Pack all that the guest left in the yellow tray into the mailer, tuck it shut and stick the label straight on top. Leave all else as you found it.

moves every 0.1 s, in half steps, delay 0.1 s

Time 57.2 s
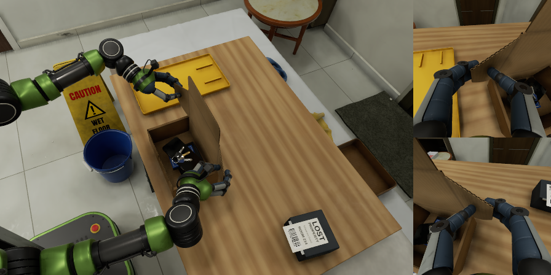C557 R514690341570551549558499419020t500480646i512511647m488522647e405658266 L479690416583551522525501403019t500519645i512487646m488478647e358657370

R450498510502580498500i500495500m500498499 L478498454500420498500i500505500m500502499
R456496516502572498500i500497500 L484496456500430498500i500505500
R460494522504560496500t500506498i500497498m500495498 L490494456502440496500i500505500
R462492526504550496500t500511496i500494497m500491498 L496494456502450496500t500498499i500501499m500503499
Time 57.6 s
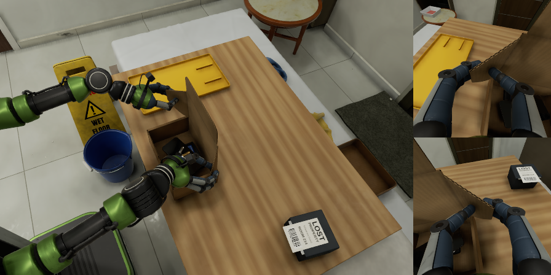C557 R507690342584552516520498402018t500480646i512508647m488522647e396659262 L475690410567551553562501421018t500520645i512492647m488478647e347659361

R464492532504536496500t500514494i500491495m500488496 L502492452502462496500t500493498i500504497m500507498
R464492534504524498500t500510496 L504494448500474496500t500489496i500507496m500510497
R468494534502510498500t500505498i500493497 L508494450500490498500t500489496i500508496m500510497
R474496532502498500500t500502500i500493497m500496499 L510496456500504498500t500492497i500508497m500508497
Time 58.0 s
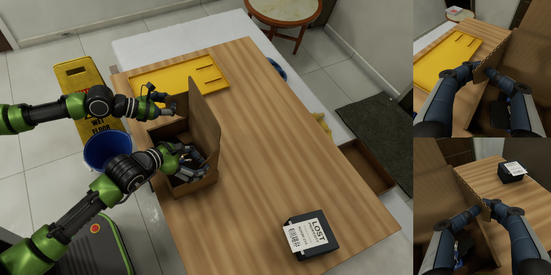C557 R501690348587550503504500400002t500490642i512505645m488513644e398659262 L476689402558550564574500433002t500510642i512495645m488487644e346659361

R480496528500486500500i500492497m500498500 L510498464500514500500i500508498m500505499
R484498526500480500500i500493497m500498500 L510498472500520500500t500499500i500506498m500501500
R488498518500482500500t500503500i500492497m500498500 L508498480500520500500t500500501i500507497m500499501
R492498510500486500500 L506498488t500503502i500505498
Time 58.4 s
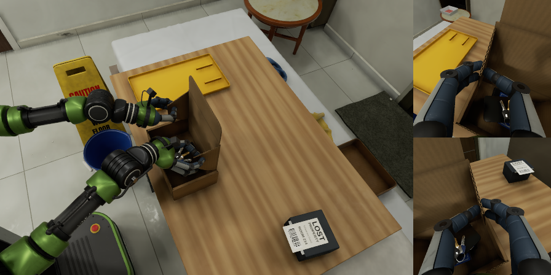C557 R499689352586550511513500401001t500489643i512505646m488510644e398659263 L478689398564550559568500426002t500511643i512495646m488489644e345659361

R496498504t500505499i500491497m500498500 L502498492500510500500t500500501i500506498m500499501
Rt500505498i500489495m500498499 Lt500500501i500504499m500499501
Rt500506498i500487495m500497499 Lt500499500i500505499
Lt500498499i500506498m500501500
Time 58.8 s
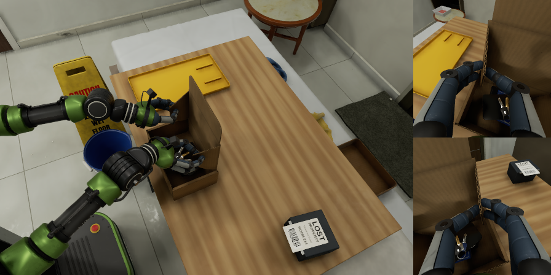C557 R499689353586550513515500401000t500490644i512505646m488508643e398659262 L478689397566550557565500424003t500512644i512495647m488488645e345659361

Rm500498500 Lt500497499i500507497m500502500
Rt500507498i500487494m500498500 Lt500498500m500501500
R496500498500494500500t500506498m500499500 L496502500500504500500t500499500i500506498
R490504492500480500500 L488506498500518500500t500498499i500507497
R484510486500464500500t500505498 L480510496500534500500t500497499m500501500
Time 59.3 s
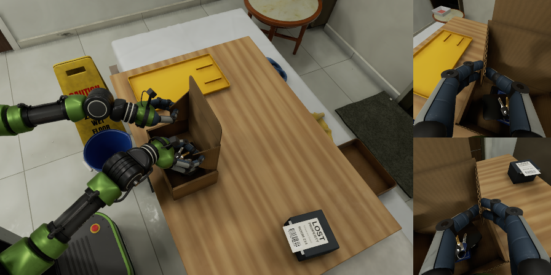C557 R498689352585550516518500402000t500490644i512505647m488507644e397659262 L478689397567550555563500423002t500512644i512495647m488489645e345659361

R478518480500452498500i500489495 L472518492502548498500t500496498i500508496m500502499
R472524480502448492500t500505498 L466524490504552494500t500495498m500503499
R468532480508450484500i500490496m500501501 L464532488506550484500t500494497i500509496
R466540482514458478500 L462538486508542476500i500510496m500502499
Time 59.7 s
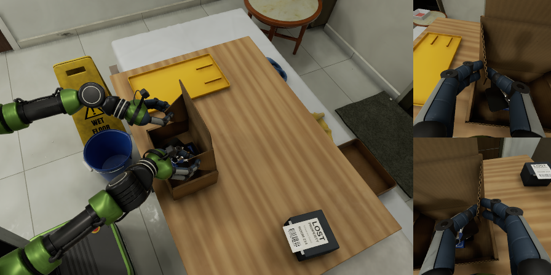C557 R494694349579546541546500411002t500488645i512505647m488507644e392658258 L472694395582546534538500408002t500512644i512494646m488491644e342658359

R466546480518466472500 L462546486512534468500
R470552480522476468500 L464552486512524462500
R474554482522486464500 L468554488512514460500
R478554484522494466500 L474554492512506460500
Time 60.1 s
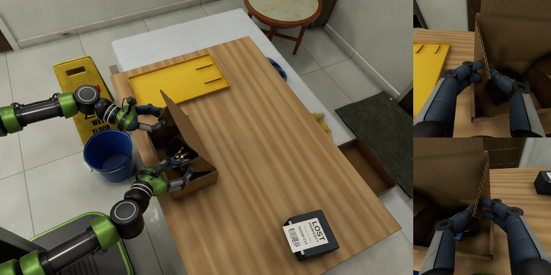C557 R489701347579525555557501418003t500487645i512506647m488508644e387658256 L467701393593525525526499403003t500513644i512494646m488492644e339658357

R484550486520498468500 L478550496512502464500
R490542486518500474500 L482540500510500470500
R496530486512500482500 L486528504506500480500
R500518488506500490500 L490518506504500488500
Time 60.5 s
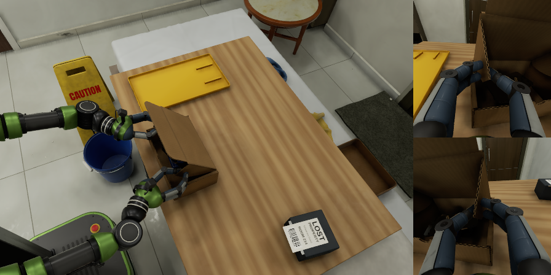C557 R488706344582508557557500418002t500487645i512505646m488508644e389658258 L465706394596508526526500403002t500513644i512495646m488492644e342658358

hold
R498506498500500498500 L496506500
hold
R498502502
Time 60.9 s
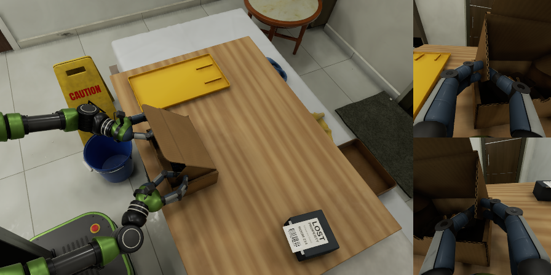C557 R488707343582506556557500418001t500488645i512504646m488508644e390658258 L464707394596506526526500403001t500512644i512495646m488492644e343659359

hold
Rt500506498i500491497 Lt500492497m500501500
R498502500t500502499i500496499 Lt500485493i500515494m500506498
R496502500t500499500i500501500 Lt500480490i500519491m500510496
R488502492t500498500i500502500m500502500 Lt500481490i500520490m500509496
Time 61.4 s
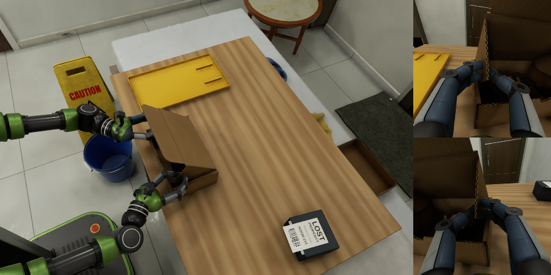C557 R488707343582506556557500418002t500487645i512505647m488508644e390658258 L464707394596506526526500403000t500510643i512494646m488494643e343659359

R478500482t500501500i500500499m500501500 Lt500481490i500522489m500508496
R460498466t500499500i500500499m500502500
R446492454t500498500i500500499m500503500
R448486448496500508500t500489500i500516499m500513501
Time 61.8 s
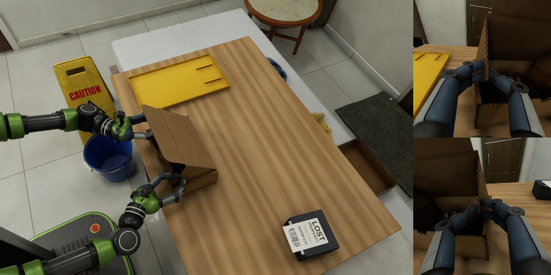C557 R482707339582507557557500418006t500486645i512507646m488510644e384657255 L464707395596506526526500404000t500510643i512495646m488495643e342659359

R462474448490502516500t500481500i500525500m500522502
R474456442480504530500t500475500i500530500m500526502
R477438432470508544500t500479500i500524500m500523501
R479420428464512554500i500515500
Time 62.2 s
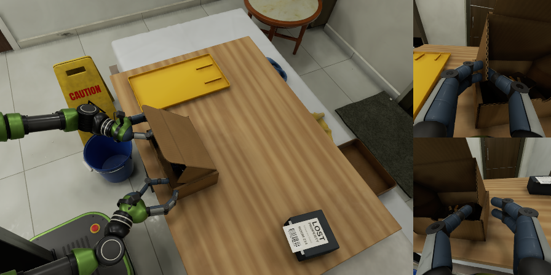C557 R477703332581520556557501418050t500465646i512532646m488532647e371653250 L464707394596506526526500404000t500510643i512495646m488495643e343659359

R484400442464514558500
R488380462464516558500 Lm500507497
R494360488464516558500
R496346510464516558500
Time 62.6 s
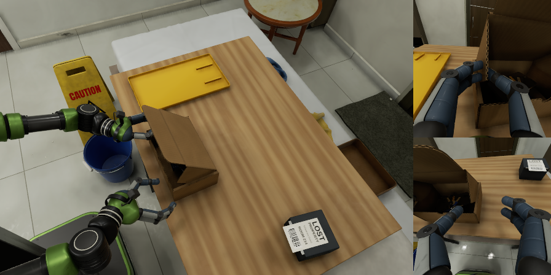C557 R474687324572554544552501414069t500456645i512543646m488542647e366651248 L464707394596506526526500404000t500510643i512495646m488495643e343659359

R500356538466516554500
R505380564466514550500
R509420598468508544500
R515460630470500536500
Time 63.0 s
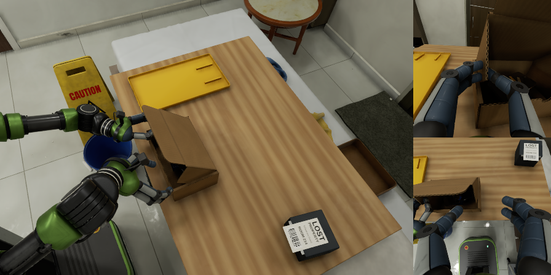C557 R474665333552582525545498411069t500456645i512543646m488543647e391658258 L464707394596506526526500404000t500510643i512495646m488495643e342659359

R517492650472496530500
R517508656474492526500
R513512636480492520500
R509510602486494516500
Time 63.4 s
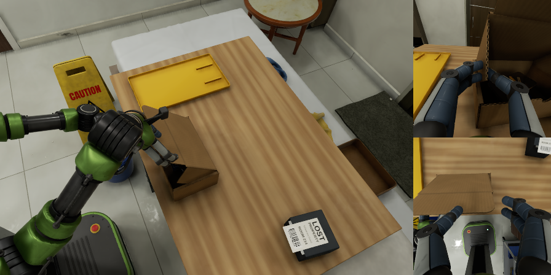C557 R477665356538592512548492413069t500456645i512543646m488543647e414656280 L464707394596507526526500404000t500510643i512495646m488495643e342659359

R490520556492496508500 Li500522489m500506498
R466540512
R452550486502500496500
R452546478504504492500
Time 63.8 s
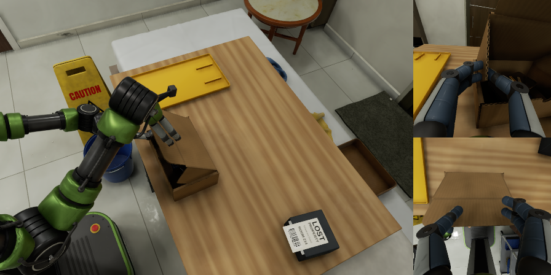C557 R475669363534594509550490414069t500456645i512543646m488543647e414655283 L464707395596507526526500403000t500510643i512495646m488495643e342659359

R462538480506506486500
R468538484508508486500
R474544484510508484500
R478550486512508484500
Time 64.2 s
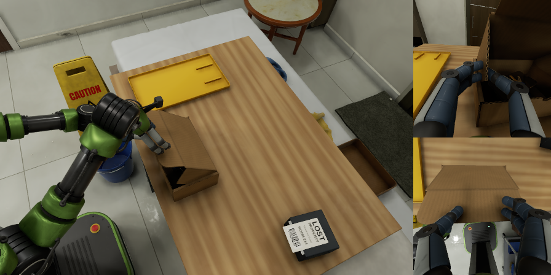C557 R469675361541591512546490412069t500457645i512543646m488543647e406658274 L464708394596507526526500403000t500510643i512495646m488495644e342659359

R482556488514508482500
R490560490516506482500
R498560494518504478500t500498500
R506560498520502476500t500498501
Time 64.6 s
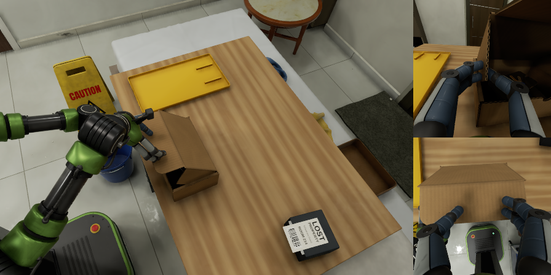C557 R467683359550585517541494409068t500457645i512543646m488543647e399659264 L464708394596507526526500403000t500510643i512495646m488495644e343659359

R506560500520500474500
R504564498518498474500t500498501
R504560500516500474500
R510552502512502474500t500498500
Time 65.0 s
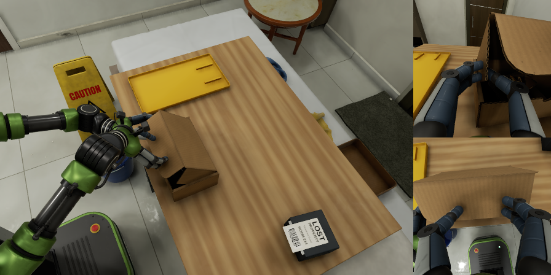C557 R468693360561575526541498409070t500456646i512543646m488543647e394658256 L464707394596507526526500403000t500510643i512495646m488495644e343659359

R516540506510504476500 Lt500481489i500522488m500506498
R520530508506506478500
R518520506506504484500
R512512504504504488500t500501500
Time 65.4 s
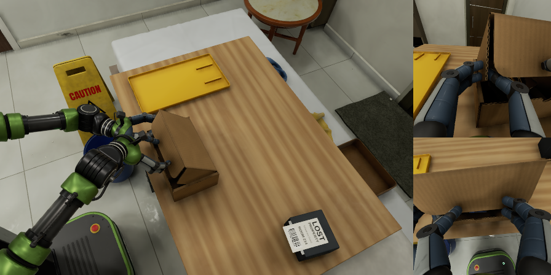C557 R470699361570565528539498408071t500454646i512543646m488543647e393658255 L464707394596507526526500403000t500510643i512495646m488495644e343659359

R508508502
hold
Rt500501500
Rt500501500
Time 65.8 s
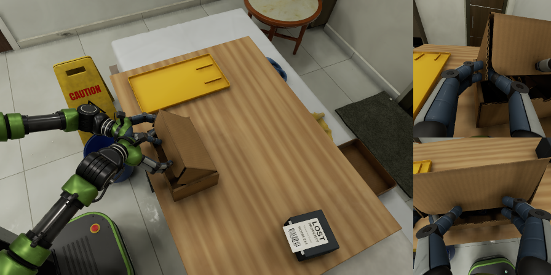C557 R471699362573562529538499408071t500455645i512543646m488543647e393658255 L464707394596507526526500403000t500510643i512495646m488495644e343659359

Rt500502500
hold
R506502498t500499500i500502500m500502500 Lt500486493i500517492m500503499
R506502492498502502500 L496500496t500496498i500505498m500501500
R508498488m500502500 L490500496t500501500i500499500m500499500
R506498490498502502500 L478498494t500502500i500498500m500498500
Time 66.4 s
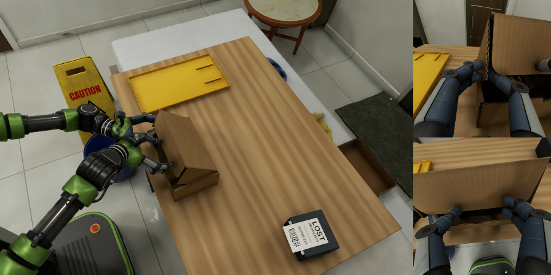C557 R471699361573562529538499407074t500453645i512545646m488544647e393658255 L464707394596507526526500403000t500512644i512495647m488494644e343659359

L464498492t500503500i500497500m500496500
R504500496 L444496488t500503499i500495499m500495500
L432494489t500508500i500488500m500491501
Rt500502501 L428494501t500508501m500491502
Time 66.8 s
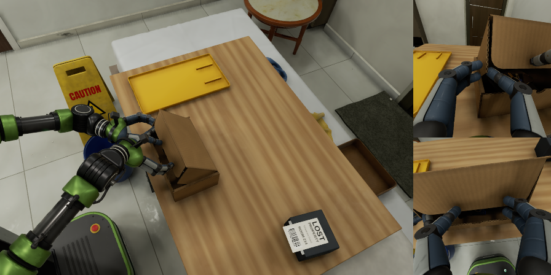C557 R472699360572563528538498407075t500452645i512545646m488544647e393658254 L455707393596507526526500403015t500519644i512487646m488487645e337658355

Rt500503501 L436492517500500502500
L460484532498502512500t500500501
L482472546494506528500m500498501
L505450564488512550500i500499500
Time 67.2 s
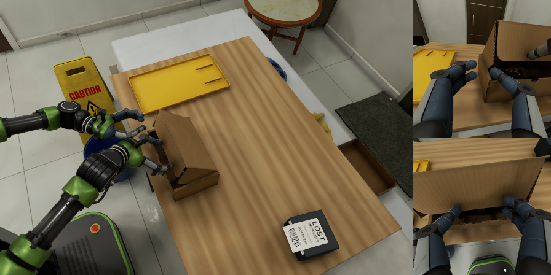C557 R472699360573563528538498407074t500453646i512545646m488544647e393658255 L449705397596513524524500403022t500521645i512482647m488482646e334657350

L519428578485514570500
L545404572485514580500m500499500
Rt500502500 L572388553487510582500
L594390519489508576500
